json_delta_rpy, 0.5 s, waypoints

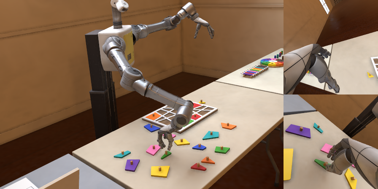R 475 -623 55, 0 0 -100, -87 50 0, 23, tips 15 31 134, 26 70 136, 6 70 135, -11 44 71. L 625 263 477, 0 0 -100, -100 0 0, 104, tips 9 10 133, 25 -112 135, 7 -113 135, -11 -113 131. Base. Camera 740 -1994 892, -25 90 -35, 97 24 -7

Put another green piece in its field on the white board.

{"right": {"position": {"x": 0.1, "y": 1.7, "z": -7.3}, "grip": 0.15, "thumb": {"thumb_x": 1.0, "thumb_y": 4.5, "thumb_z": 0.0}, "index": {"index_x": 0.0, "index_y": -5.0, "index_z": 0.0}, "middle": {"middle_x": 0.0, "middle_y": -4.0, "middle_z": 0.0}, "ring": {"ring_x": 0.0, "ring_y": 0.0, "ring_z": 0.1}}, "left": {"position": {"x": -0.1, "y": 0.0, "z": 0.0}, "rotation": {"roll": -0.1, "pitch": 0.0, "yaw": 0.0}}, "base": {"forward": 0.0, "left": 0.2, "turn_left": 0.0}}
